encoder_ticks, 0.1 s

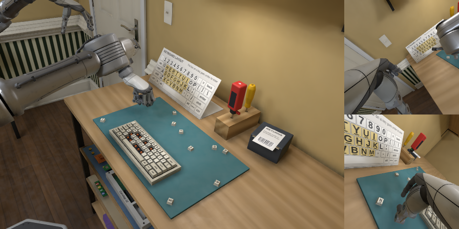R joints 101 17 -104 59 -98 92 -56, 691 -17 40, 1 -5 -100, 44 -89 5, 12, tips 16 31 122, 18 71 124, 7 47 80, -11 44 71. L joints 56 74 -19 130 75 -100 59, 567 323 294, 0 0 -100, -100 0 0, 104, tips 9 10 133, 25 -112 135, 7 -113 135, -11 -113 131. Torso joints 713. Base. Camera 195 -836 675, 51 63 -58, 80 -60 5
3194,2238,869,2716,935,3093,1410,12,16,31,122,18,71,124,7,47,80,-11,44,71,2681,2892,1830,3524,2902,906,2719,104,9,10,133,25,-112,135,7,-113,135,-11,-113,131,713,0,0,2048

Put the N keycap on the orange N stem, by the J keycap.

3181,2186,868,2630,900,3032,1321,12,16,31,122,17,70,124,7,47,80,-11,44,71,2682,2891,1830,3525,2902,906,2720,104,9,10,133,25,-112,135,7,-113,135,-11,-113,131,713,0,0,2048
